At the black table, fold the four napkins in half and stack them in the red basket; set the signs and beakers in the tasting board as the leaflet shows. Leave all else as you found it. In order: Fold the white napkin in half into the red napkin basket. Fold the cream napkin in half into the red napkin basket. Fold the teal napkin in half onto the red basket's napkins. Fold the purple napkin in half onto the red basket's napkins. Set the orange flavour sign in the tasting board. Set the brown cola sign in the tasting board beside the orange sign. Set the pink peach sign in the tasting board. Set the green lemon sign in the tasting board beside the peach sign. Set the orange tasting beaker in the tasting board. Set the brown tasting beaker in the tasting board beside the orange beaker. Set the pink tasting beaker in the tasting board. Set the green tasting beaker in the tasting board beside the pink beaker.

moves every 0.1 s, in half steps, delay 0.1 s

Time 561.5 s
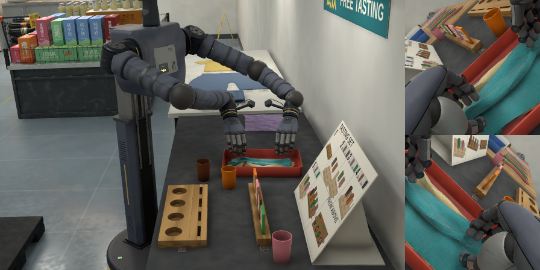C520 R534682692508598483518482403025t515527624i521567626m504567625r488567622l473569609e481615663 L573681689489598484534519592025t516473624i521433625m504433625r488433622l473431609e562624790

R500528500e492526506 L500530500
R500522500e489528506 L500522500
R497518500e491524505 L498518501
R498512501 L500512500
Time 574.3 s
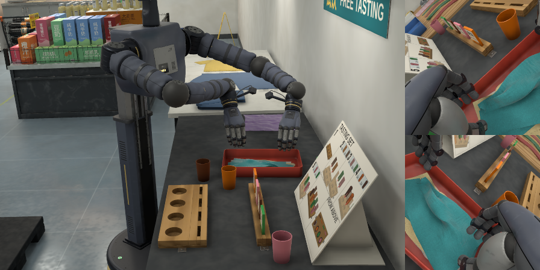C520 R535671693509599507514506401033t515523624i521570625m504570625r488571622l472573609e476610653 L574672679491599495532508595033t515478624i521430625m504429625r488429622l472427609e563616777

R504518502508500497500i500502500m500501500 L499518486i500499501m500499501
R504518502506498498500 L497520487i500498501
R501520502504498499500i500501500 L500522490500502500500m500499500
R501522502t500499500 L501524494
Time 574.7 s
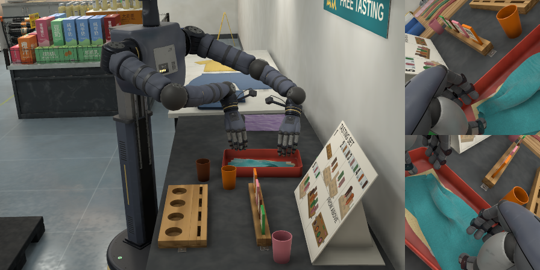C520 R536675694511599512515511402031t515524624i521570625m504570625r488571622l472573609e475612653 L573676676491599495532508595031t515476624i521430626m504430626r488429622l472427609e562619773

R501524502 L500526497
R501524502 L497526500e495506494
R500524500 L498524501
R500524500 L501522502
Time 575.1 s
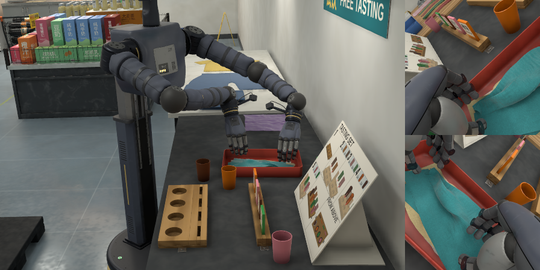C520 R536680694511598513516511402033t515523624i521571625m504570625r488571622l472573609e474615654 L573682675491599495533508594032t515476624i521430626m504429625r488429622l472427609e560621771

R500524500 L500524500
R500524500e500506503 L500524500
R498522501e500504503 L500522500
R498516501 L499516498
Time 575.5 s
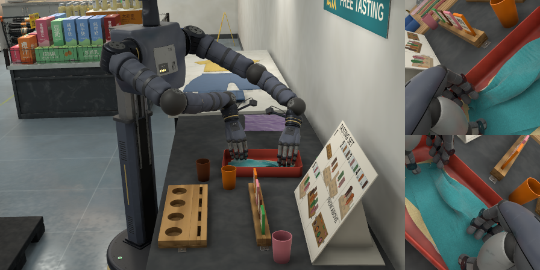C520 R536685694511598513516511402033t515523624i521571625m504570625r488571622l472573609e474617655 L574687675491599495533508594032t515476624i521430626m504429625r488429622l472427609e558623769

R500510500 L500508500
R499506498 L500506500
hold
hold
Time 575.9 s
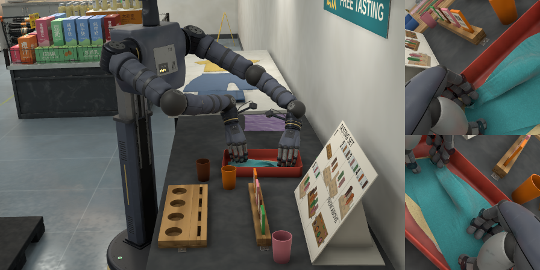C520 R536688694511598513516511402033t515523624i521571625m504570625r488571622l472573609e474618655 L574689675491599495533508594032t515476624i521430626m504430625r488429622l472427609e557624769

hold
R500500497 L499502506496496501500t500509500i500492500m500491501r500492500l500492500
R501498494503500500500 L499502508494492502500t500517500i500483500m500481500r500488500l500484500
R499498493 L499502508497492502500t500522500i500479500m500473499r500480500l500480497
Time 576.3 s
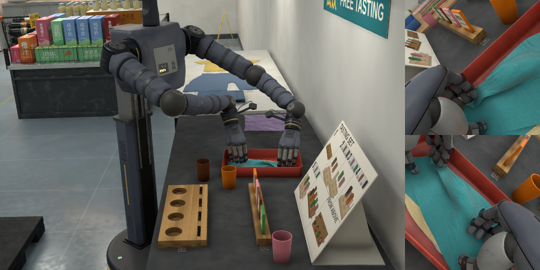C520 R536688694511598514516512402033t515523624i521571625m504570625r488571622l472573609e474618655 L573690675491599492531510595041t515481624i521425626m504425626r488424622l472422610e557624770

R498500494 L499502506500492500500t500518500m500475498
R496500495 L499502506503492500500t500514499m500492499
R496500495 L499502506503492500500t500510499m500503501
R498500494 L499502506501492502500m500507501r500499500
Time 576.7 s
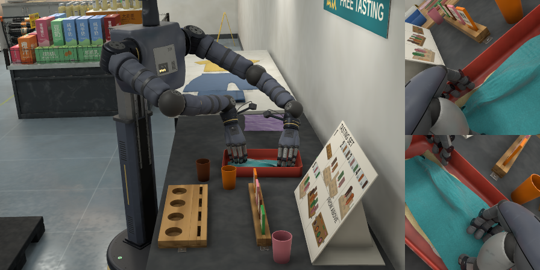C520 R535688692511598515516513402033t515523624i521571625m504570625r488571622l472573609e472618654 L573689676490599492525510596082t515501624i521407626m504401624r488407622l473408608e558625773

R498500494 L501502507501492502500
R496498495 L499502508501492502500
R496498495 L498502507500492500500t500500499
R498500494 L496502505500492500500t500499500
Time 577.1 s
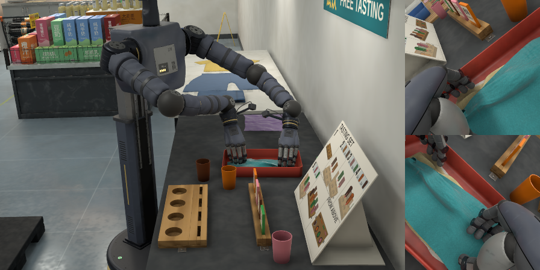C520 R535688691511598515516513402033t515523624i521571625m504570625r488571622l472573609e472618653 L573690678490599493519509598083t515505624i521407626m504407625r488407622l473408608e559625776

R498500494 L496500505501492502500t501498500
R496500495 L498500507501490502500t501497501
R496500495 L498500507500490500500
R498500494 L498500507500492500500t501497500
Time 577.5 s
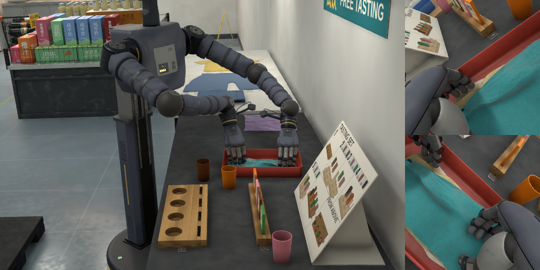C520 R534688690511598515516513402033t515523624i521571625m504570625r488571622l472573609e471618652 L573690679490599493512508599080t515502624i521407626m504407625r488407622l473408608e560624779

R498500494 L496500505501492502500t501498500
R495500494 L496502505501492502500
R495500494 L496500505500492500500t501499500e507490509
hold
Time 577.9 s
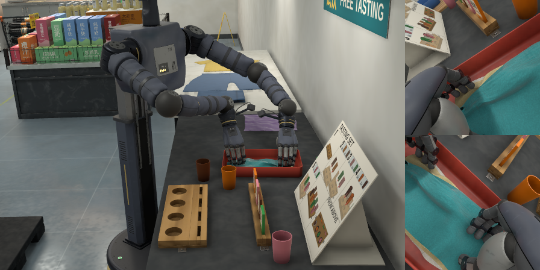C520 R533688689511598515516513402033t515523624i521571625m504570625r488571622l472573609e470618651 L572690680490599493506508600078t515500624i521407626m504407625r488407622l473408608e561624781

hold
hold
hold
R500496500 L500496500t500501501
R500490500 L500492500
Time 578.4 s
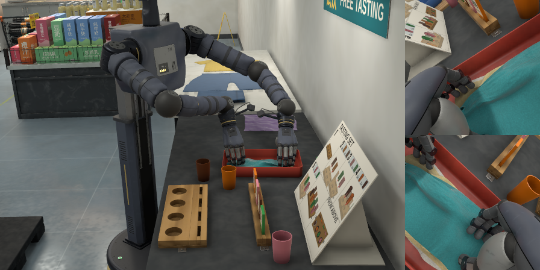C520 R533688689511598515516513402033t515523624i521571625m504570625r488571622l472573609e469618651 L572690681491599493505508600077t515499624i521407626m504407625r488407622l473408608e561622782

R500480500 L500482500
R500472500 L500472500
R500466500e505478494 L500464500
R498464501 L500462500t500500499
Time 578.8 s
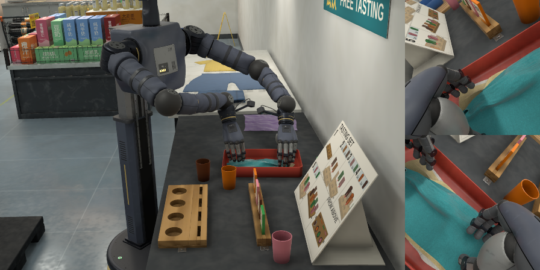C520 R533683688511598515516513402033t515523624i521571625m504570625r488571622l472573609e470616650 L572685681491599493505508600078t515500625i521407626m504407625r488407622l473408608e562621783

R500462503497500500500 L502460503500502500500
R498464504496502501500 L503460508502504499500
R497464510492502503500 L506460511502508499500
R496466511491502505500 L505464514500510497500
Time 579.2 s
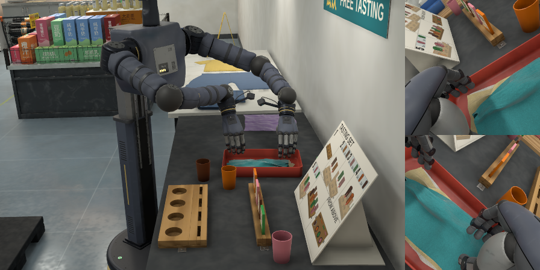C520 R533675689511599512515510402033t515523624i521571625m504570625r488571622l472573609e471612649 L573677682491599493507507599078t515500624i521407626m504407625r488407622l473408608e564617785

R494468512488502504500 L508466517499512498500
R495470514488504504500e525482519 L507466519499514498500
R494474515487504503500e529474521 L509468521500516497500
R494476515485504504500e528476524 L509472521500514497500
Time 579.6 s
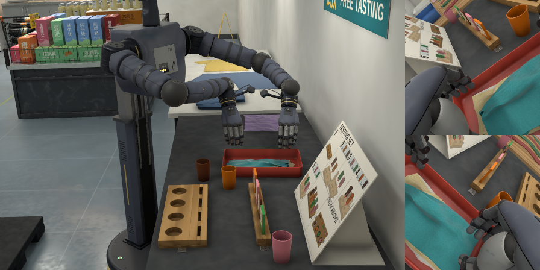C520 R532668691508600504513503401033t515523624i521571625m504570625r488571622l472573609e475609652 L574669685492600494517508598078t515500624i521407626m504407625r488407622l473408608e566614787

R495480514486502505500e527478525 L507478519500512497500
R496484511491502505500e522474518 L508482517500512497500
R496490508492502503500e518478517 L506486511500510497500
R498494504e512480509 L502492506
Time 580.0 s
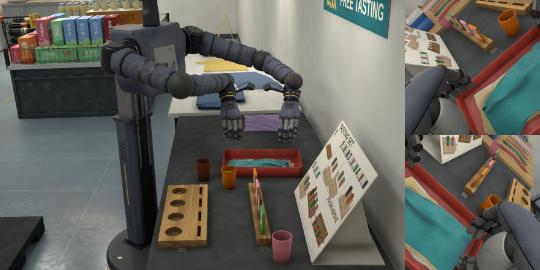C520 R531665694505600495511494401033t515523624i521571625m504570625r488571622l472573609e481603657 L576665689494600494526507596078t515500624i521407626m504407625r488407622l473408608e567612790

hold
L501500502
hold
hold
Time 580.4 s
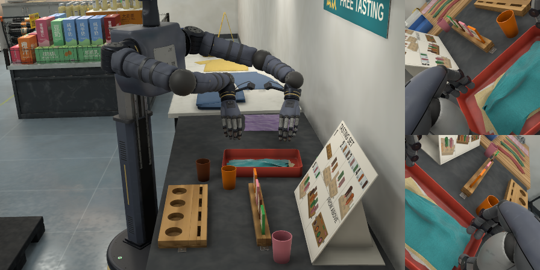C520 R531664694505600494511493401033t515523624i521571625m504570625r488571622l472573609e483601658 L577664690494600495527507596078t515500624i521407626m504407625r488407622l473408608e567612790

L499502498
L498504497503500500500
L498508494506498501500
L498510491507494499500
L497514487510492500500
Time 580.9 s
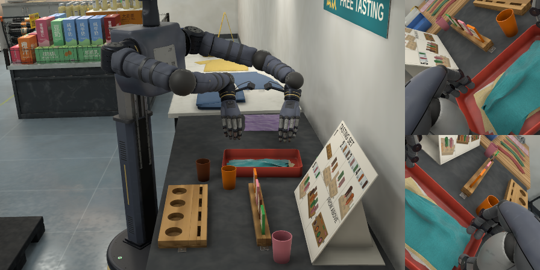C520 R531664694505600494510493401033t515523624i521571625m504570625r488571622l472573609e482601658 L576665689494600497527505596078t515500624i521407626m504407625r488407622l473408608e567612789

L498518484512492499500
L498522484512492499500
L496524485513492500500
L496528485513492500500e496496465
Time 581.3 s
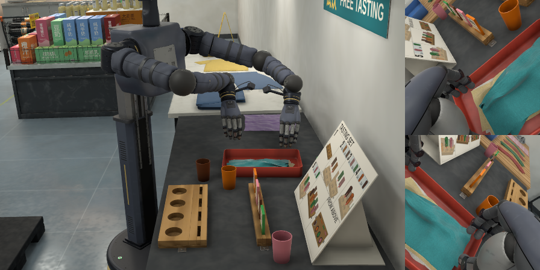C520 R531664694505600494510493401033t515523624i521571625m504570625r488571622l472573609e482601658 L576669687495600504521497598078t515500624i521407626m504407625r488407622l473408608e566611784

L496530485512492499500e496496468
L497534487510494500500
L497534490507496499500
L499534496504498499500
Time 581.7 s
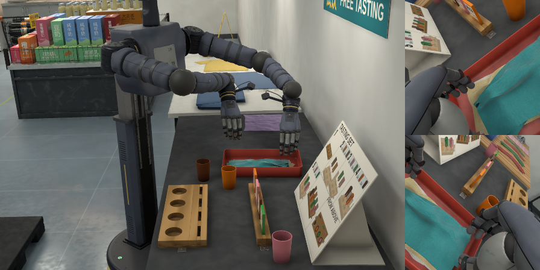C520 R531664694505600494510493401033t515523624i521571625m504570625r488571622l472573609e482601658 L575676684494599513516488598078t515500624i521407626m504407625r488407622l473408608e565611776

L500536500
L500536500
L499534498500498500500
L499528498
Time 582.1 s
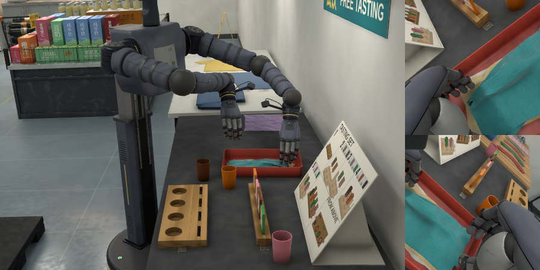C520 R531664694505600494511493401033t515523624i521571625m504570625r488571622l472573609e482601658 L575682684494599515515486598078t515500624i521407626m504407625r488407622l473408608e563615774

L500524500
L500514500
L498508501
hold
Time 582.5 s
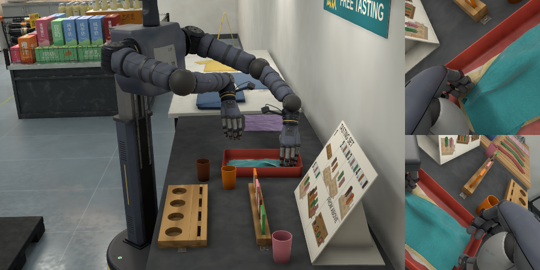C520 R531664694505600494511493401033t515523624i521571625m504570625r488571622l472573609e482601658 L575688683494599515514486598078t515500624i521407626m504407625r488407622l473408608e562618773

L500502500
hold
hold
L499500498499498498500
L499500496497498500500
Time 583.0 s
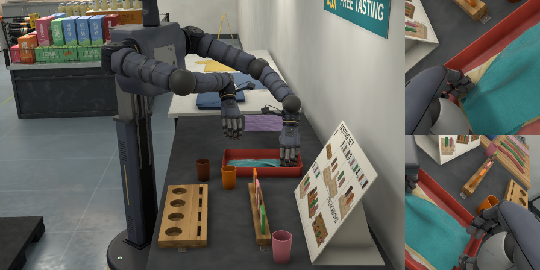C520 R531664694505600494510493401033t515523624i521571625m504570625r488571622l472573609e482601658 L575689683494599515514486598078t515500624i521407626m504407625r488407622l473408608e562618773

L499500493497498500500
L500498490
L500498490
L501498489
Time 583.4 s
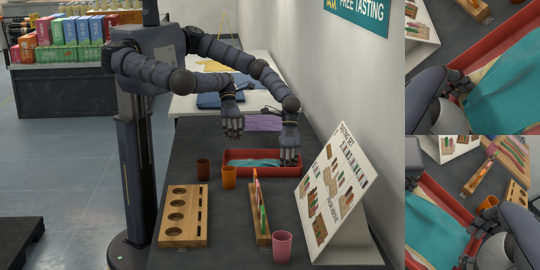C520 R531664694505600494510493401033t515523624i521571625m504570625r488571622l472573609e482601658 L575689682494599513512488598078t515500624i521407626m504407625r488407622l473408608e561618772

L501500489
L500500490
L500500490
L500500490
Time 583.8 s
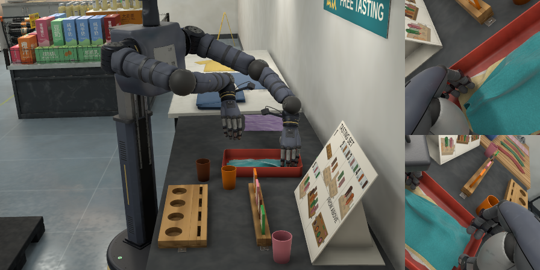C520 R531664694505600494510493401033t515523624i521571625m504570625r488571622l472573609e482601658 L575689680494599513512488598078t515500624i521407626m504407625r488407622l473408608e561618770

L501500492
L501498494
L500494497497502500500
L500490500494504499500
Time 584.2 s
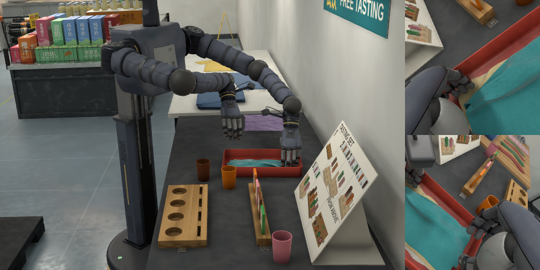C520 R531664694505600494510493401033t515523624i521571625m504570625r488571622l472573609e482601658 L575689678494599513512488598078t515500624i521407626m504407625r488407622l473408608e560618768

L500488503494506499500
L500484503493506501500
L500478503493506501500
L499474506493504501500
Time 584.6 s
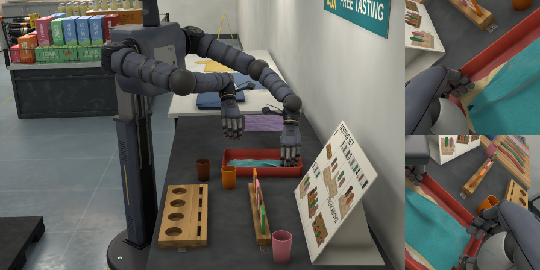C520 R531664694505600494511493401033t515523624i521571625m504570625r488571622l472573609e482601658 L575686678495599509516492598078t515500624i521407626m504407625r488407622l473408608e561618770

L500470510494504499500e513484523
L501466514496506501500
L501462514494506502500
L502462516493506501500
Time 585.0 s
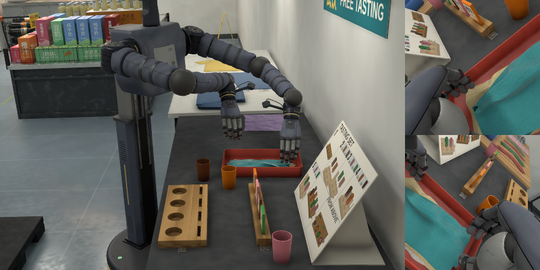C520 R531664694505600494511493401033t515523624i521571625m504570625r488571622l472573609e482601658 L575681679495600505519496598078t515500624i521407626m504407625r488407622l473408608e563616775

L502464519493506501500
L500466520493504501500
L501468524494504499500
L501466527494506499500
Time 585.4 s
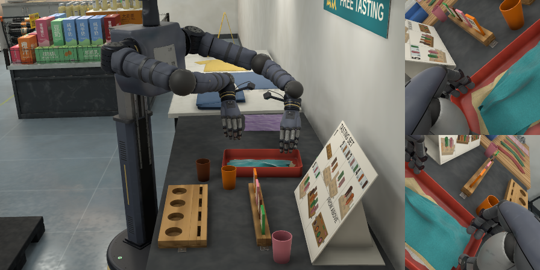C520 R531664694505600494510493401033t515523624i521571625m504570625r488571622l472573609e482601658 L576672683495600499524502597078t515500624i521407626m504407625r488407622l473408608e565614781

L500464530494506502500
L500468530494504502500
L500482520
L501494507500502500500
